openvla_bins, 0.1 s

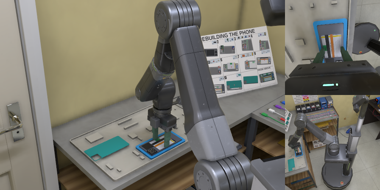R 71 172 1430, -1 88 48, 64 37 -67, 53. Base. Camera 866, 1 -88 -48

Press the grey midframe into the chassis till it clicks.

128 130 129 128 128 128 123 128 128 128
